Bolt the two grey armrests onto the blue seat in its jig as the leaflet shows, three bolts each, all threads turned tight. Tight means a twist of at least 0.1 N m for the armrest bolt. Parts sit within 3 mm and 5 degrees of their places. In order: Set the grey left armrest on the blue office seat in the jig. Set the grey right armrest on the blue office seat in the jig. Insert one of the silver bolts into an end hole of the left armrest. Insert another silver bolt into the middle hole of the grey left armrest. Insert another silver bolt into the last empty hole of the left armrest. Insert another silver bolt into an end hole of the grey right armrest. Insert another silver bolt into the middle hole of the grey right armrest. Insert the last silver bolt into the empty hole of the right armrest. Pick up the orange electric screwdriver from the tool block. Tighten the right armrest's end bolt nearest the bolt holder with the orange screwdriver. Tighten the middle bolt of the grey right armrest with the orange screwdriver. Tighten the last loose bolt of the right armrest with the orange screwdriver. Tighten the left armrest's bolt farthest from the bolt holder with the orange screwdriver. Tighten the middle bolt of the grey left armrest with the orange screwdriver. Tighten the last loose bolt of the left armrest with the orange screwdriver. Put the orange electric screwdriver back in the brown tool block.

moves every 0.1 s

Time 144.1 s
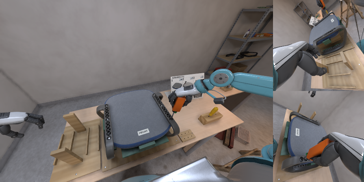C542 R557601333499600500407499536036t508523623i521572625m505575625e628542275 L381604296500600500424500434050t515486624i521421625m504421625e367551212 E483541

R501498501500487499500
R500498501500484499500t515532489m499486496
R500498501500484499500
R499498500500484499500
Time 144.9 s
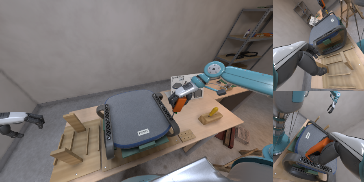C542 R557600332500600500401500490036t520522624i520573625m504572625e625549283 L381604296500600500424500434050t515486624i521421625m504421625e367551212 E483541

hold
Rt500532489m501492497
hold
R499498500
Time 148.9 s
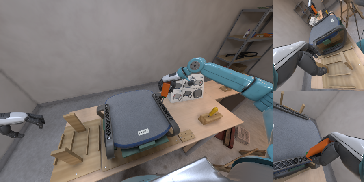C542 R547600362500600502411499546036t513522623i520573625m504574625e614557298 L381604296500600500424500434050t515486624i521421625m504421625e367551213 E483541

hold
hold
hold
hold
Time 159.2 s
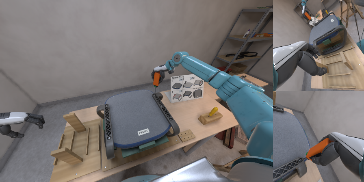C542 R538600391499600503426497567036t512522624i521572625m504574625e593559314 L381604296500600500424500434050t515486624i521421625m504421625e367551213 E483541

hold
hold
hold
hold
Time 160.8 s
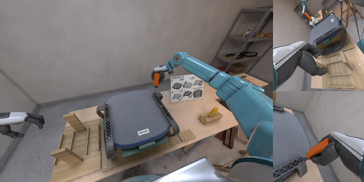C542 R538601391499600503426497567036t512522624i521572625m504574625e593560314 L381604296500600500424500434050t515486624i521421625m504421625e367551212 E483541

hold
R501507500
R501506500
hold
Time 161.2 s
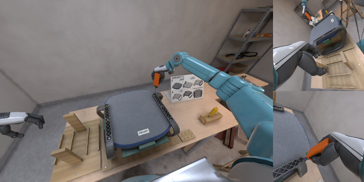C542 R538601391499600502426498567036t512522624i521572625m504574625e593560314 L381604296500600500424500434050t515486624i521421625m504421625e367551212 E483541

hold
hold
R500505499
hold
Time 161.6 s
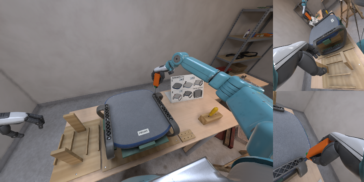C542 R538601391499600502425498566036t511522624i521572625m504574625e593560314 L381604296500600500424500434050t515486624i521421625m504421625e367551212 E483541

hold
hold
hold
hold
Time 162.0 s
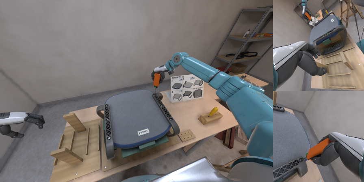C542 R538601391499600502425498566036t508522623i522571625m505575625e593560314 L381604296500600500424500434050t515486624i521421625m504421625e367551212 E483541

Rt510532490m500487497
hold
Rt514532490i498482495m499486496
Rt518532490
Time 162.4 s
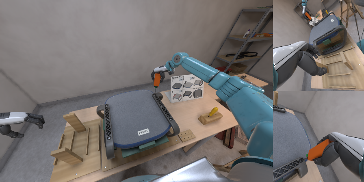C542 R537601391498600503424497565035t502523622i522569624m506576625e593560314 L381604296500600500424500434050t515486624i521421625m504421625e367551213 E483541

R502504502499501499500
R502501501499496499500t521532490i498484496
R501498501499489499500
R501498501499485499500t521532490
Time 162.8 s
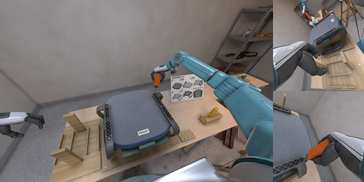C542 R538601390498600502418498557036t506522623i521571625m505576625e591560314 L381604296500600500424500434050t515486624i521421625m504421625e367551212 E483541

R500498501500484500500
R500498500500485499500
R499498499500485499500
R500498500500484500500t512531490m500489497
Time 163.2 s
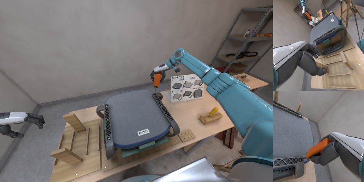C542 R538601390499600502405498532036t516522624i520572625m504573625e585559317 L381604296500600500424500434050t515486624i521421625m504421625e367551212 E483541

R500497500500485500500
R499497500500491500500t505530490i500482495m500492497
R499497500500497500500t502529491
Rt500528491i500482495
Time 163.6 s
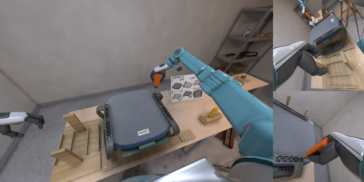C542 R538601390498600501402498520036t520522624i520573625m504572625e579557320 L381604296500600500424500434050t515486624i521421625m504421625e367551212 E483541

Rm501494498
R500496500t499528491
R500489500t499529491i500481495m501492498
R498480499t499531490i500480494
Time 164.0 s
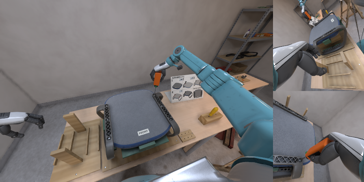C542 R537597391498600501402498521036t518522624i521573625m504573625e579556320 L381604296500600500424500434050t515486624i521421625m504421625e367551212 E483541

R484479494500503500500
R468486489500506500500
R457493485500508500500e505502499
R453497484500509500500t500530490m500490496
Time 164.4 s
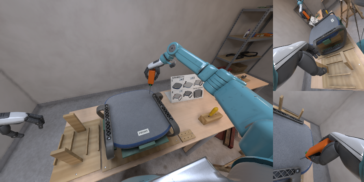C542 R523592386499600502405499530036t516522624i521573625m505573626e581556320 L381604296500600500424500434050t515486624i521421625m504421625e367551212 E483541

R451499484500509501500
R450500484500509501500
R450500484500509500500t502531490
R449499484500509500500t502532489i499479494
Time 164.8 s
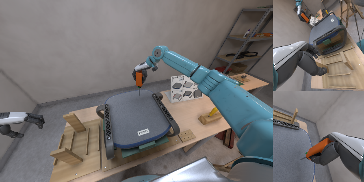C542 R502593379499600502409499542036t514522624i521573625m504574625e577557321 L381604296500600500424500434050t515486624i521421625m504421625e367551212 E483541

R450499484500509501500m500489496e477498506
R451499483500509501500e476497505
R451499483501509501500e472497505
R450499484501509500500
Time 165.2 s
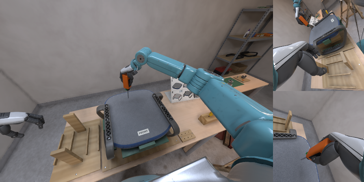C542 R481593372499600502416498554036t514523624i520573625m504574625e566557323 L381604296500600500424500434050t515486624i521421625m504421625e367551212 E483541

R450499484500510500500
R450499484500510500500
R451499484501509501500
R451499484501509501500
